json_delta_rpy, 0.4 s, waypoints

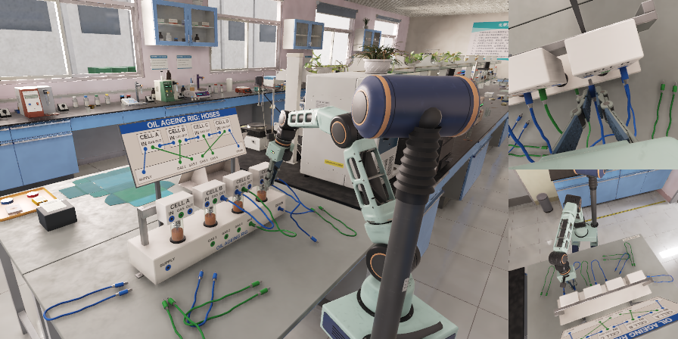R 628 37 224, 28 11 -95, 36 -93 -1, 12. Base. Camera -441 663 727, 83 -43 -34, -45 -89 2

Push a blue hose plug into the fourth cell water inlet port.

{"arm": {"position": {"x": 20.0, "y": 8.2, "z": 0.2}, "rotation": {"roll": 0.0, "pitch": -1.0, "yaw": 0.0}, "grip": 0.00}}
